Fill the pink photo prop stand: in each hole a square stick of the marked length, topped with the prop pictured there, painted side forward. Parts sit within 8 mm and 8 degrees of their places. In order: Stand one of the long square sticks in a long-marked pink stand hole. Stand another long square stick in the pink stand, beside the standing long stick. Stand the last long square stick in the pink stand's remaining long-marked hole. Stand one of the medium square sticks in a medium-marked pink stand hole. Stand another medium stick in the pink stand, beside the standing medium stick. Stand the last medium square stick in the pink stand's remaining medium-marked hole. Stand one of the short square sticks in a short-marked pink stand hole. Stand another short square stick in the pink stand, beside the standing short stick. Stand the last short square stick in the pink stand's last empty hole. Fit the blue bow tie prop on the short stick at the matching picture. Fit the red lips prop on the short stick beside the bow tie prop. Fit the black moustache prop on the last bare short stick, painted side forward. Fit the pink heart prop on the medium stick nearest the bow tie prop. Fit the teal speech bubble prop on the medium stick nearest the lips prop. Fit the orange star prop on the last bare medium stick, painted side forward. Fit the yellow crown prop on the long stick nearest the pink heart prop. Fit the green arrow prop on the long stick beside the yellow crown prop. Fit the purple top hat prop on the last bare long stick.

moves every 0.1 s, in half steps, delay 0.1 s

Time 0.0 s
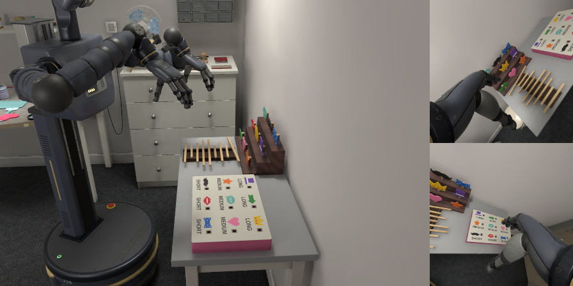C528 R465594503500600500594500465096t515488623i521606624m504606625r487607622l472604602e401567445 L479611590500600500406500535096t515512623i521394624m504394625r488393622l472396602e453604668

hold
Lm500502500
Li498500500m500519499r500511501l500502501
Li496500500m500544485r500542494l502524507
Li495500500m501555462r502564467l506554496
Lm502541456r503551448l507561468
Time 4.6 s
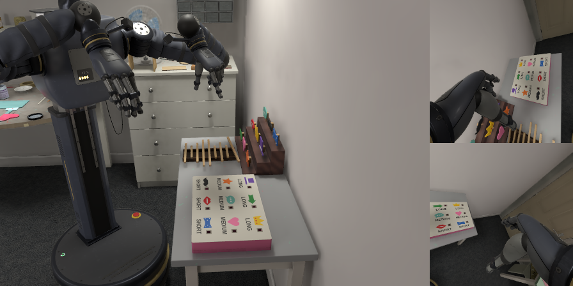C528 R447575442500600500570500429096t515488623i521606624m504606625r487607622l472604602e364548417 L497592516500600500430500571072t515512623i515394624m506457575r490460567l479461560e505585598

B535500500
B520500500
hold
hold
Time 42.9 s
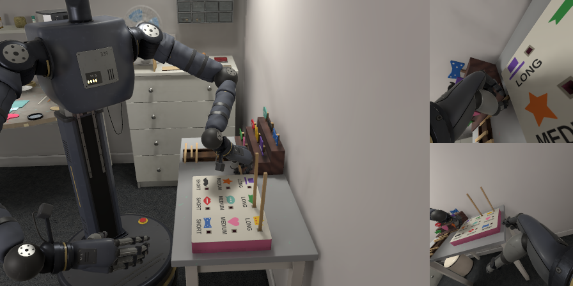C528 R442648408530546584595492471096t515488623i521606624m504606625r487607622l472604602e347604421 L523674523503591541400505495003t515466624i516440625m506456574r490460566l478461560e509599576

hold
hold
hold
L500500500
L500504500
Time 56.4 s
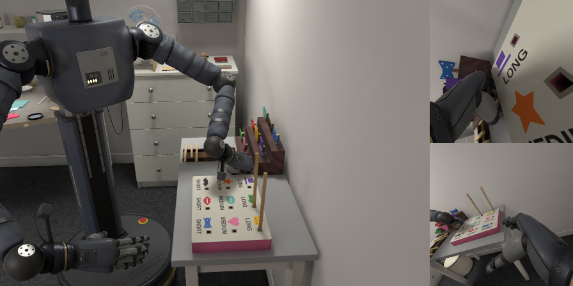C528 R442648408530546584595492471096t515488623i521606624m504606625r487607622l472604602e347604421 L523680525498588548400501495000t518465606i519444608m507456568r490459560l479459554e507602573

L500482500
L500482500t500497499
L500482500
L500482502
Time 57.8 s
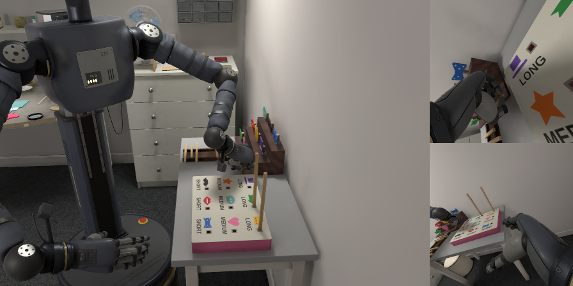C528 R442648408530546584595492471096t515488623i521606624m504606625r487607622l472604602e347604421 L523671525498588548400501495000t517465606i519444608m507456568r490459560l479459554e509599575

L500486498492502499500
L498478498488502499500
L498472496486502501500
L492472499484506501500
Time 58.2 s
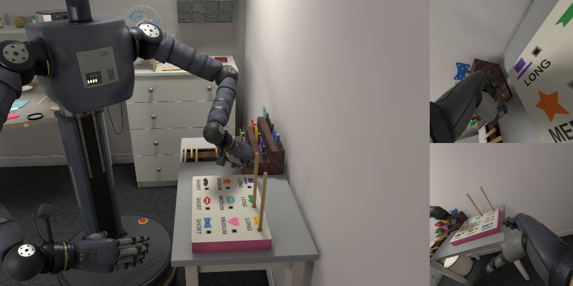C528 R442648408530546584595492471096t515488623i521606624m504606625r487607622l472604602e347604421 L523668525499591542400501496000t517465606i519444608m507456568r490459560l479459554e509597578

L484476497484510499500
L472484500486516501500
L464494501488522501500
L458502504490524501500
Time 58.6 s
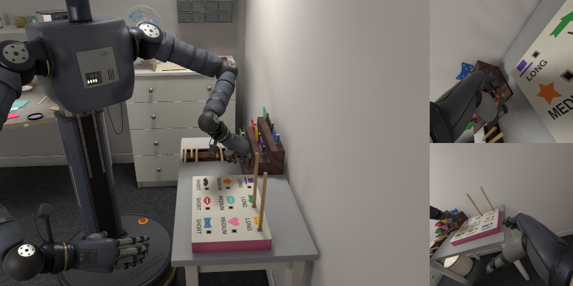C528 R442648408530546584595492471096t515488623i521606624m504606625r487607622l472604602e347604421 L518664524502595531400500506000t517465606i519444608m507456568r490459560l479459554e510594585

L458508506490524501500e498492524
L466514505492520503500t501498500i501503499r500500501
L474518502494514502500
L482526500494508501500
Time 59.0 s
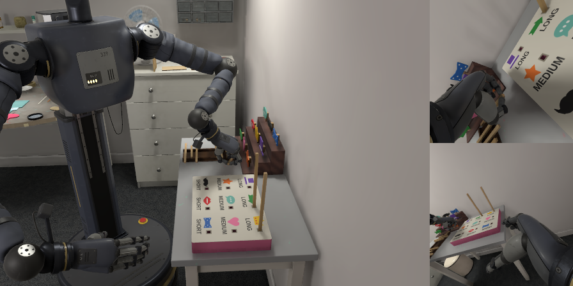C528 R442648408530546584595492471096t515488623i521606624m504606625r487607622l472604602e347605421 L510667524506597524403500523000t518465607i519445608m507456568r490459560l479459554e509593591

L492532499494504501500
L498534496
L500532496498500502500
L498526498498500500500
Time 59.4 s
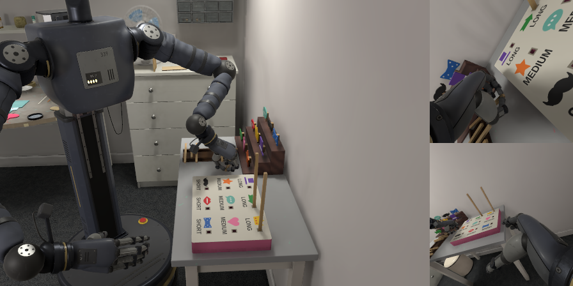C528 R442648408530546584595492471096t515488623i521606624m504606625r487607622l472604602e347605421 L509673524506598521403500525000t518465607i519445608m507456568r490459561l479459554e508596591

L498520498498500500500
L500518498
L500518500
L500518500
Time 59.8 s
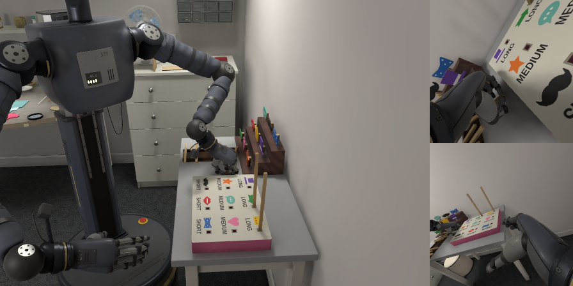C528 R442648408530546584595492471096t515488623i521606624m504606625r487607622l472604602e347605421 L508678523505598520403500524000t518465607i519445608m507456568r490459561l479459554e507598590

L500514498
hold
L498502500
hold
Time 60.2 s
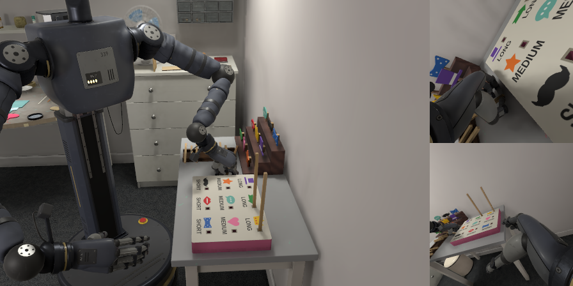C528 R442648408530546584595492471096t515488623i521606624m504606625r487607622l472604602e347605421 L508680523505598520403500524000t518465607i519445608m507456568r490459561l479459554e506599589

hold
hold
Lt500499499i500501499
Lt501500500i500501500
Lt500502500i500498500
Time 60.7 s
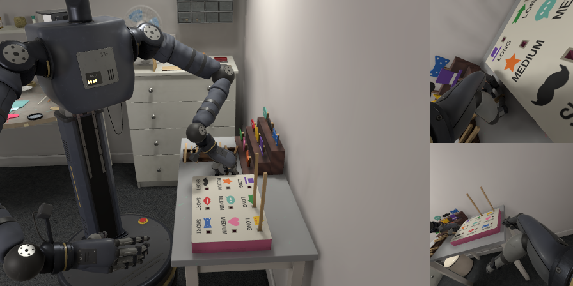C528 R442648408530546584595492471096t515488623i521606624m504606625r487607622l472604602e347605421 L508680523505598520403500524000t518465607i519444608m507456568r490459561l479459554e506599589

Lt500503500i500497500
Lt500504500i500496500
Lt500505501i499493500m500500502r500500501l500501501
Lt500502500m500500504r500500502
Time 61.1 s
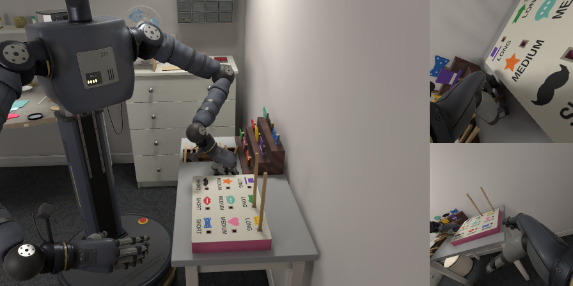C528 R442648408530546584595492471096t515488623i521606624m504606625r487607622l472604602e347605421 L508680523505598520403500524006t518469607i519440608m507456568r490459561l479460555e506599589

Lm500500505r500500503l500500502
Lt499500499l500500502
Lr500500502
L500496500m500500501r500500502l500500502
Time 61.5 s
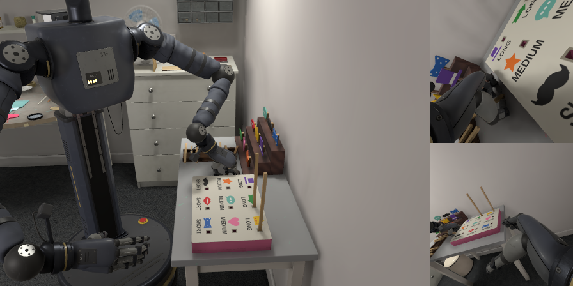C528 R442648408530546584595492471096t515488623i521606624m504606625r487607622l472604602e347605421 L508680523505598520403500524009t518470606i518436608m507456573r490459564l478460557e506599589

L500488500r500500502
L500476502498500500500
L500462502496500500500l501500501e507476513
L502456506490500503500t499508501i498492499e508466525
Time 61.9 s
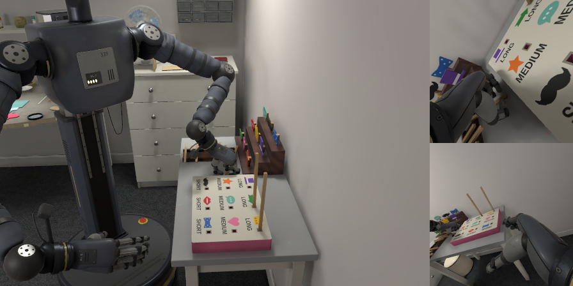C528 R442648408530546584595492471096t515488623i521606624m504606625r487607622l472604602e347605421 L508676523505598519403500524009t517470606i518436608m507457574r490459566l478460558e507598590

L501456512482500505500t499511500i498490499
L499460516480500506500t499509500l500501501
L499464516480500504500
L499472514484500503500
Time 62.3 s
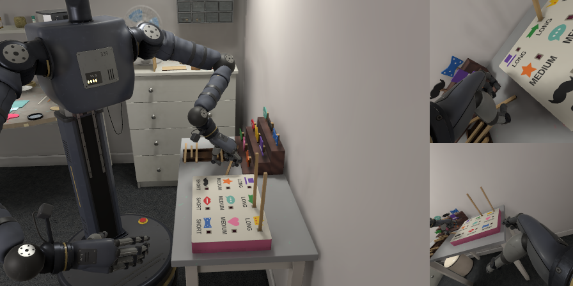C528 R442648409530546584595492471096t515488623i521606624m504606625r487607622l472604602e347604421 L508666526502600505403501524024t516480606i516426607m507457574r490459566l479461560e507589601

L501482508490500503500
L500490504494500502500
hold
hold
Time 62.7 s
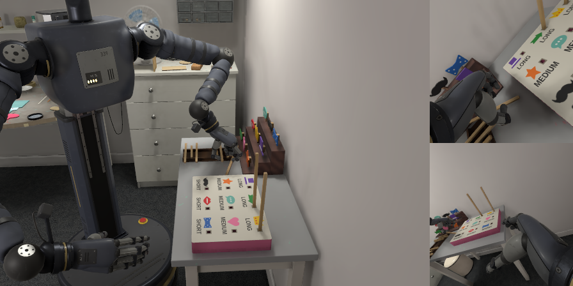C528 R442648408530546584595492471096t515488623i521606624m504606625r487607622l472604602e347604421 L508663527500600500403500524024t516481606i516426607m507457574r490459566l478461560e506585605

hold
Lt500501501i499498502
Lt501505508i499492510
Lt502515516i498481517
Lt500525516i499476514
Lt499524508i501482506
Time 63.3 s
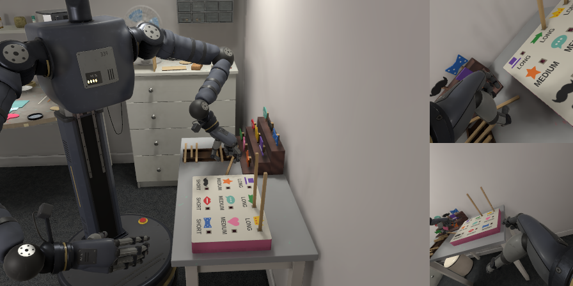C528 R442648408530546584595492471096t515488623i521606624m504606625r487607622l472604602e347604421 L508664527500600500403500524042t518490619i514411622m507457574r490459566l478461560e506585605

Li501489499
Lt499507498
Lt499504499
hold
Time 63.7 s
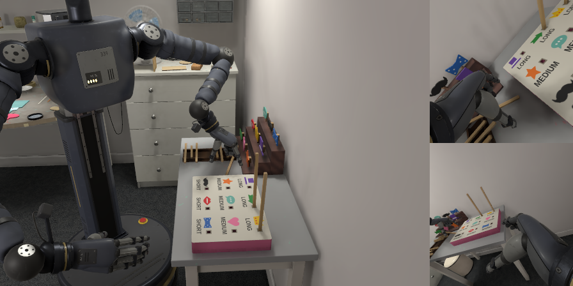C528 R442648408530546584595492471096t515488623i521606624m504606625r487607622l472604602e347604421 L508664527500600500403500524070t516511623i515395624m507457574r490459566l478461560e506585605

hold
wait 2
L500500502504500498500t500495501i500504501
L502500506508500497500t500485502i500516502
L503502512512500497500t500484501i500518501
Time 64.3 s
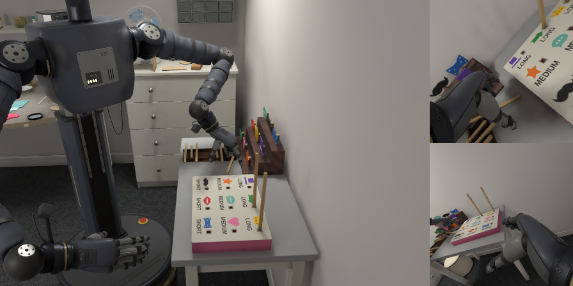C528 R442648408530546584595492471096t515488623i521606624m504606625r487607622l472604602e347604421 L508664527501600503403501524063t515507624i515401625m507457574r490459566l478461560e507586604

L505502516516500497500t500487500i500514500
L505502516518502496500t500489500i500512500
L505502514518502495500t500486500i500513500
L503502514518500495500t500486500i500513500
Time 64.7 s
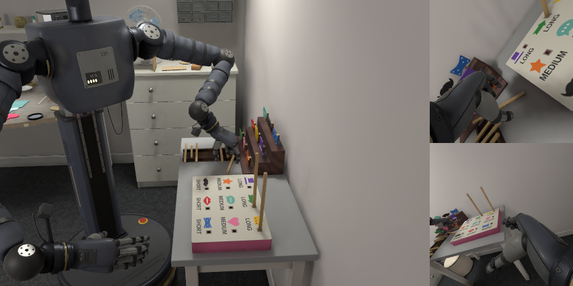C528 R442648408530546584595492471096t515488623i521606624m504606625r487607622l472604602e347604421 L510664531505599515403501525036t515490625i515420625m507457574r490459566l478461560e507587602

L503502514518500495500t500489500i500512500
L505502516518500496500t500491500i500511500
L505502516518500496500t499492500i500511500
L505502516518502495500t500490500i500507500
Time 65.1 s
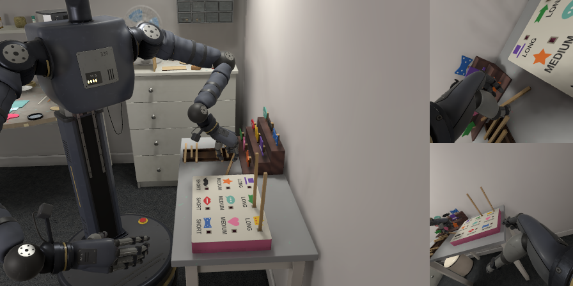C528 R442648408530546584595492471096t515488623i521606624m504606625r487607622l472604602e347604421 L511664535508596528403500525016t515477625i515434625m507457574r490459566l478461560e508589599

L503502516518502495500t500490500i500504500
L503504514518500495500t500499500i500502500
L503504514518500496500t500496498i501508498m500500499r500500499l501500498
L505502516518500496500t500499500i500501500m500500501r500501500l501500500
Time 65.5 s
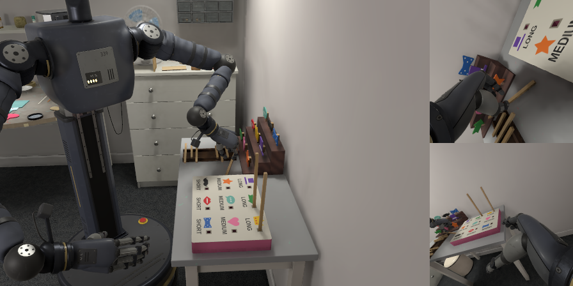C528 R442648408530546584595492471096t515488623i521606624m504606625r487607622l472604602e347604421 L512665538511591539403501526007t515470625i515439625m507457574r490459566l478461560e508590597

L505502516518500495500t500494499i500503499m500500499r500500499l500500499e504504482
L503504516518502495500t501492499i501504499m500500497r500500497l500500498
L505504516518502495500t500501500i500499500m499500500r500500501l500500501
L503504516518500496500t500498500i500502500m499500500r500500501l501500500
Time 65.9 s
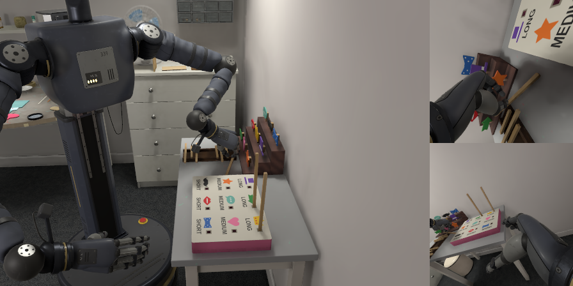C528 R442648408530546584595492471096t515488623i521606624m504606625r487607622l472604602e347604421 L513665542515585551404501527000t516463623i516444624m507456572r490460564l479461558e509591594

L503504514516500497500t499504501i499495501m500500502r500500502l500500502
L505506514514500495500t500497500i500501500l500499500
L503510512514500497500t500501501i500497501l500500501
L501514506m500500501
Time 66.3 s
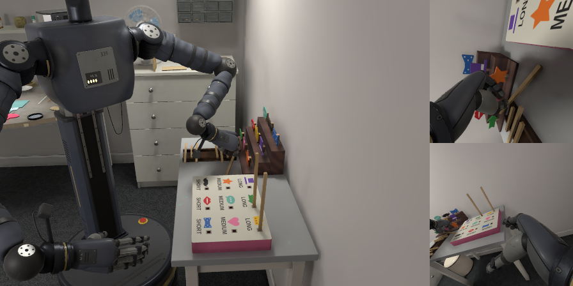C528 R442648408530546584595492471096t515488623i521606624m504606625r487607622l472604602e347604421 L514666546517578561404500527000t515464624i516442625m506456574r490460566l479461559e509593592

L500512504504500498500
L500508502
hold
hold
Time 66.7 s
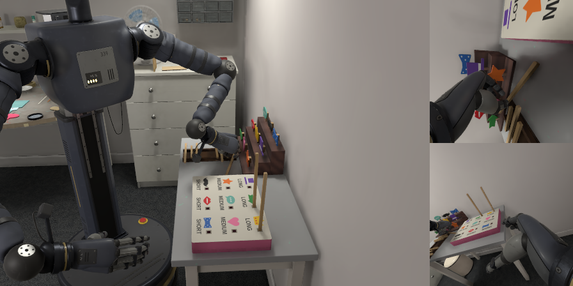C528 R442648408530546584595492471096t515488623i521606624m504606625r487607622l472604602e347604421 L514668547518576563404501527002t515466625i516440625m506456574r490460566l479461560e508595590

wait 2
L502506500
L502512500500500502500
L500520500
L500522500
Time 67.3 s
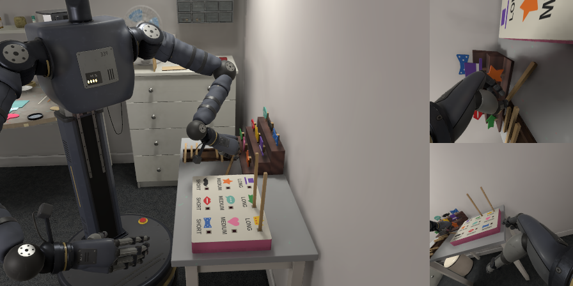C528 R442648408530546584595492471096t515488623i521606624m504606625r487607622l472604602e347604421 L514670547517576563404500527002t515466625i516440625m506456574r490460566l479461560e508596590

L500520502
L500514502
L500508500
hold
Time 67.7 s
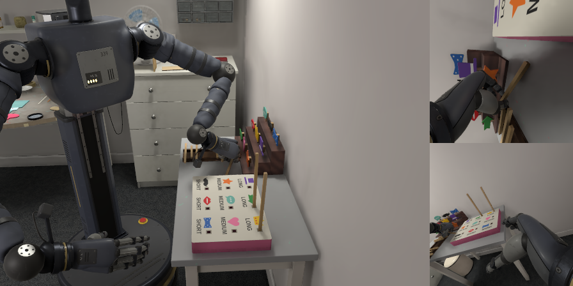C528 R442648408530546584595492471096t515488623i521606624m504606625r487607622l472604602e347604421 L514674547517576563404500527002t515466625i516440625m506456574r490460566l479461560e507598589

hold
Lt500495500i500504500
Lt500494500
Lt500494500i500505500
Lt500497499i500503499
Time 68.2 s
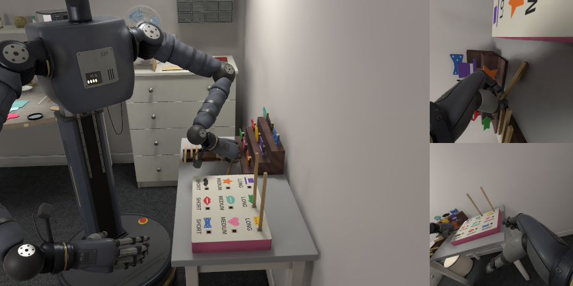C528 R442648408530546584595492471096t515488623i521606624m504606625r487607622l472604602e347604421 L514674547517576563404500527000t515463625i516442626m506456574r490460566l479461560e507598589

Lt500493497i501507497m500500498r500500499l500500498
Lt501488495i502511495m500500497r500500497l501500497
Li502511496m500500497
Lm500500497r500500497l501499497
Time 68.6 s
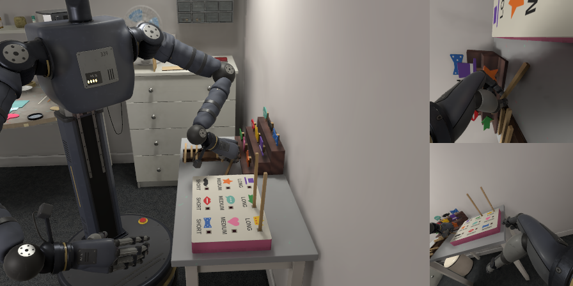C528 R442648408530546584595492471096t515488623i521606624m504606625r487607622l472604602e347604421 L514674547517576563404500527000t515462625i516443625m506456573r490460565l479461558e507598589

Lm500500497r500500497
Li502511496m500500497l500500498
Lm500500497r500500497l500500498
L500498500
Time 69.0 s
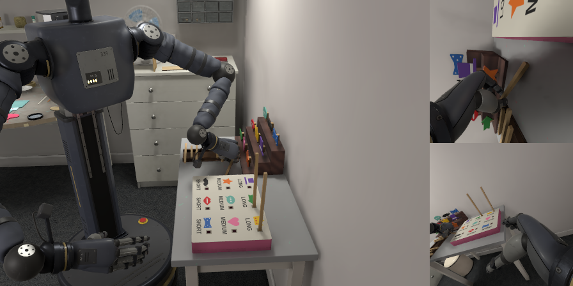C528 R442648408530546584595492471096t515488623i521606624m504606625r487607622l472604602e347604421 L514674547517576563404500527000t515461624i516443625m507456569r490460561l479460555e507598589

L500488500m500500497r500499497l500499498
L500476498498500500500
L497458492492498501500m500500497r500499498l500499498
L495444486486496501500e509472515
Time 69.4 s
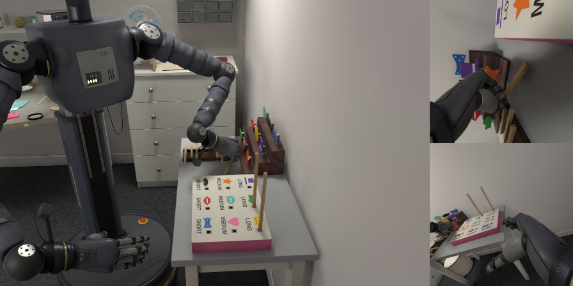C528 R442648408530546584595492471096t515488623i521606624m504606625r487607622l472604602e347604421 L514671546517577562404500527000t515462624i517443625m507456566r490459558l479460553e508595591

L492444479476496502500e510468519
L492448473468496503500t502489496m500499498r499499499l500499499
L489450469466494503500
L489450469464494503500
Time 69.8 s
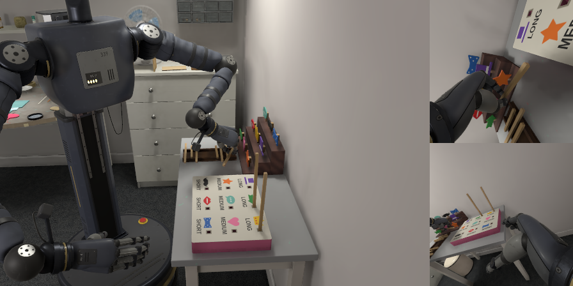C528 R442648408529546584595492471096t515488623i521606624m504606625r487607622l472604602e347605421 L513660541515586549403503524000t515462624i517443625m507456564r490459557l478459551e509590594

L491454469464494505500r500498499
L495454468464494505500
L499454468464494503500
L503456468464494503500
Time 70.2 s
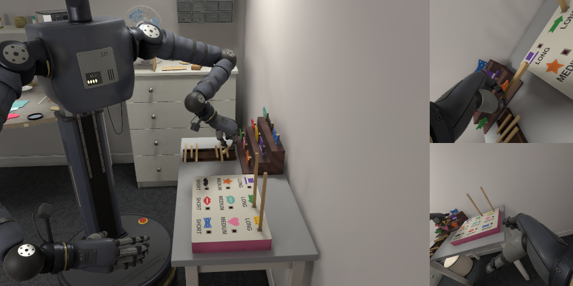C528 R442648408530546584595492471096t515488623i521606624m504606625r487607622l472604602e347605421 L511649532510597521402506518000t515462624i517443625m507455563r490457556l478458551e509584601

L509458467464494503500
L515458467464494503500
L521458464464494505500
L527458464464494505500
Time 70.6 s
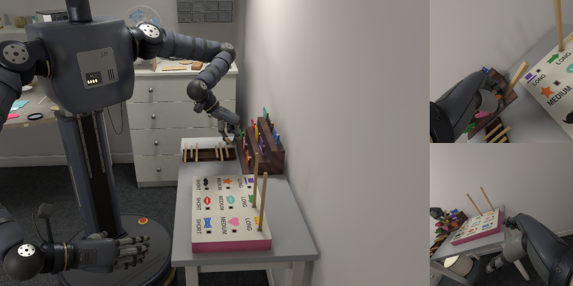C528 R442648408530546584595492471096t515488623i521606624m504606625r487607622l472604602e347605421 L513640524507600494401508511000t515462624i517443625m507455563r490457556l478458551e508579606

L531460463464494503500
L531462463464494503500
L529470465464494503500
L527478466464494503500
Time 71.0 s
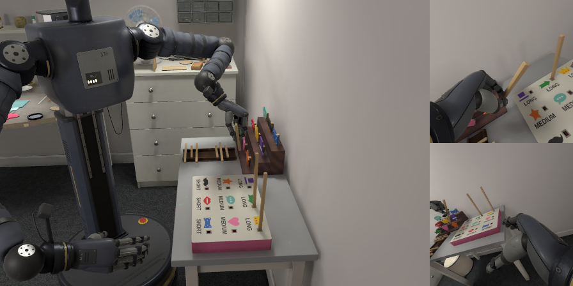C528 R442648408530546584595492471096t515488623i521606624m504606625r487607622l472604602e347605421 L520631514505595468400507504000t515462624i517443625m507455563r490457556l478458551e507576610

L523490466464494503500e497494508
L517500464464496503500e498500502
L515508465464494503500e500508498
L511516465464494503500e500518496
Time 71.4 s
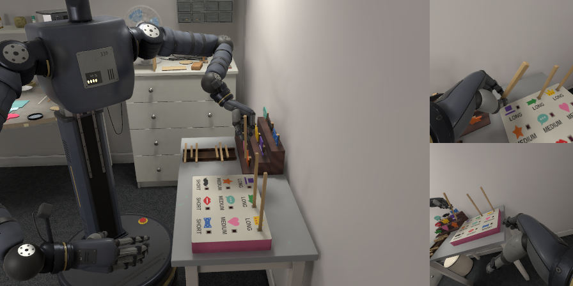C528 R442648408530546584595492471096t515488623i521606624m504606625r487607622l472604602e347604421 L524629507504584447400505499000t515462624i517443625m507455563r490457556l478458551e506575611

L509520465462494503500
L509522467464494503500
L507526469470494503500
L506530475476496502500
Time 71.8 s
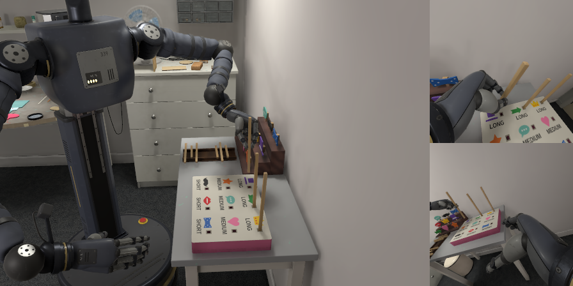C528 R442648408530546584595492471096t515488623i521606624m504606625r487607622l472604602e347605421 L527633497505565424400501494000t515462624i517443625m507455563r490457556l478458551e506583608

L503528486484498501500
L499524494492498501500
L500514500
L500506500
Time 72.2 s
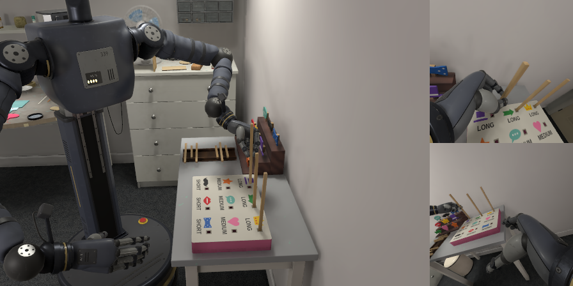C528 R442648408530546584595492471096t515488623i521606624m504606625r487607622l472604602e347604421 L527638494506557418400499492000t515462624i517443625m507455563r490457556l478458551e505587607

hold
hold
hold
L498504500500494502500
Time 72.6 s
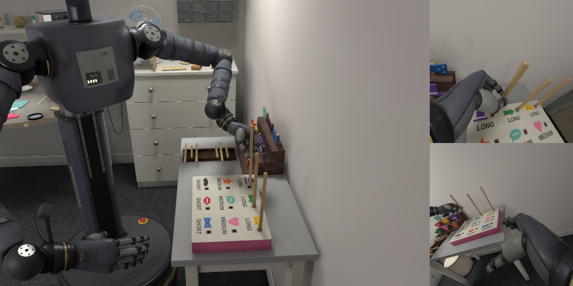C528 R442648408530546584595492471096t515488623i521606624m504606625r487607622l472604602e347604421 L527639494506557418400499492000t515462624i517443625m507455563r490457556l478458551e505587607

L498512498502490502500
L500518498502492502500
L500520500
L498514500
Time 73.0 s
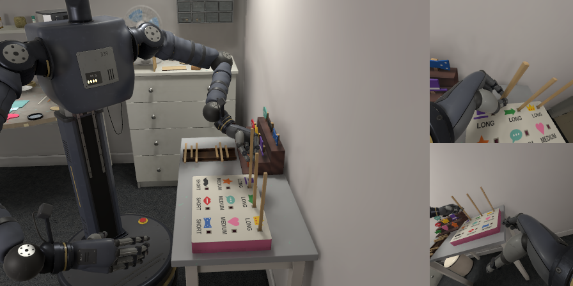C528 R442648408530546584595492471096t515488623i521606624m504606625r487607622l472604602e347604421 L527642494510558419401498486000t515462624i517443625m507455563r490457556l478458551e505590604

Lt503489497
hold
hold
hold
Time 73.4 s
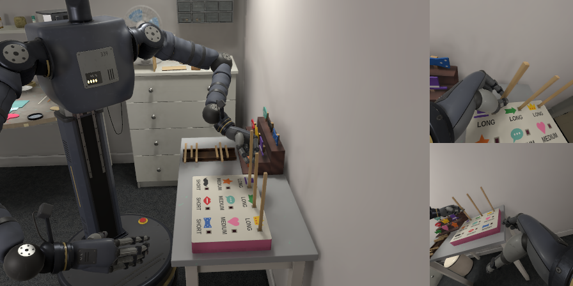C528 R442648408530546584595492471096t515488623i521606624m504606625r487607622l472604602e347604421 L527643494510558419401498487000t516462625i517443625m507455563r490457556l478458551e505591604

L500510500500502500500
L500520502500504500500
L500526502500504502500
L498524500
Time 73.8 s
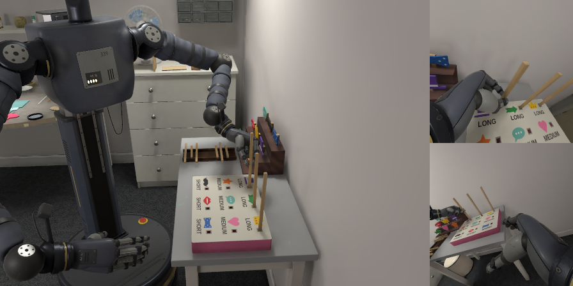C528 R442648408530546584595492471096t515488623i521606624m504606625r487607622l472604602e347605421 L527646494508558419401497489000t516462625i517443625m507455563r490457556l478458551e504592604

L498514500500502500500
L498504500
hold
hold
Lt501494498i501506498
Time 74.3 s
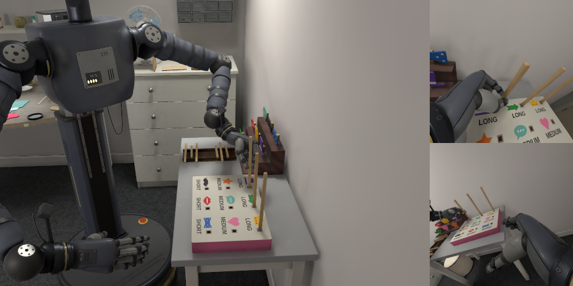C528 R442648408530546584595492471096t515488623i521606624m504606625r487607622l472604602e347604421 L527648494507558419401497490000t516462625i517443625m507455563r490457556l478458551e504593604

Lt499500500i500501500
Lt500502500i500498500
Lt500503500i499497500
Lt501503500i500496500
hold
Lt500503500i500499500m500500502r500501502l500501501
